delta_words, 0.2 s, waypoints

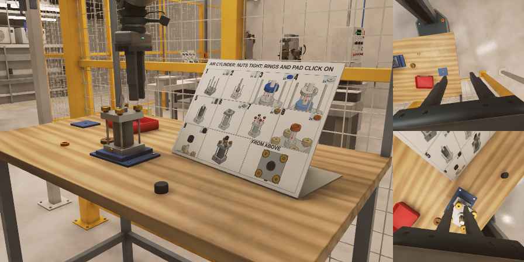R -164 126 914, 0 100 0, -27 0 -96, 31. L -640 -156 1346, 0 100 -1, -79 0 61, 70. Base. Camera 1140, 0 24 97, 100 1 0

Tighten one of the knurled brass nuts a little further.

R left 6 up 25 away 5 ccw 34 L right 0 B500500500
